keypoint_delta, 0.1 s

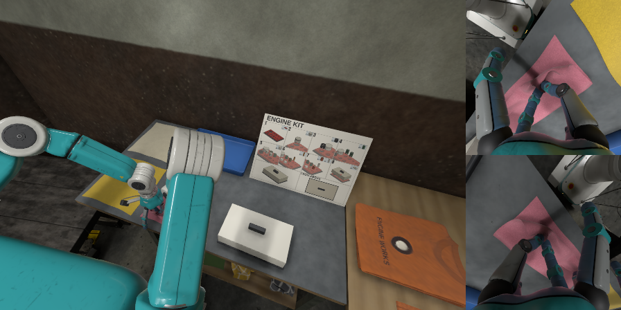R -152 749 361, 0 100 1, -96 0 28, 0, tips 0 -8 126, 76 0 122, 0 4 127, -80 0 120. L -271 751 410, 0 100 1, -92 0 39, 0, tips 0 5 124, 75 0 122, 0 -8 126, -80 0 120. Base. Camera 782, 2 72 69, 100 -3 0

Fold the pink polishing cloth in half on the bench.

R504490508499501501499500501t500519489i500500500m500476487r496500497 L502489507498500504507500501t500487492i501500500m500524485r496500497 B500500500
